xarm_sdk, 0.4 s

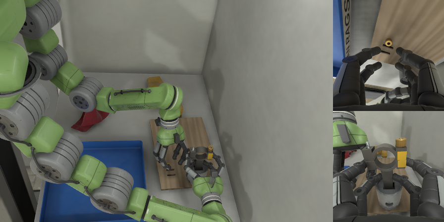R 583 -129 121, 6 99 -10, 100 -6 0, 66, tips 17 -45 146, 18 37 145, -18 14 145, -18 -19 147. L 497 -84 61, 11 -29 -95, 93 36 -1, 29, tips 18 22 147, 18 -23 147, -18 -22 146, -18 23 146. Base. Camera 275 -760 1011, 18 69 -71, 98 -15 10
right.set_servo_cartesian([582.8, -128.7, 121.3, 178.6, -84.5, 88.1])
right.set_gripper_position(448)
right.move_thumb(17.2, -45.5, 146.4)
right.move_index(18.4, 37.0, 145.2)
right.move_middle(-18.4, 14.1, 144.7)
right.move_ring(-18.4, -19.4, 146.6)
left.set_servo_cartesian([497.3, -84.2, 61.3, -179.7, 18.0, 111.1])
left.set_gripper_position(196)
left.move_thumb(18.4, 22.1, 146.5)
left.move_index(18.4, -23.0, 146.5)
left.move_middle(-18.4, -22.3, 146.4)
left.move_ring(-18.4, 22.8, 146.4)
base.move(0.0, 0.0, 0.0)

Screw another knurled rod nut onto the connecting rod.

right.set_servo_cartesian([582.5, -129.0, 117.3, 183.0, -84.3, 83.7])
right.set_gripper_position(350)
right.move_thumb(17.2, -24.0, 143.9)
right.move_index(26.4, 12.0, 139.2)
right.move_middle(-11.4, -8.9, 132.2)
right.move_ring(-10.9, 6.1, 136.6)
left.set_servo_cartesian([497.1, -84.6, 51.9, -179.7, 18.0, 111.1])
left.move_thumb(18.6, 22.0, 146.1)
left.move_index(18.4, -22.9, 146.6)
left.move_middle(-18.4, -21.5, 146.2)
left.move_ring(-18.4, 22.9, 146.4)
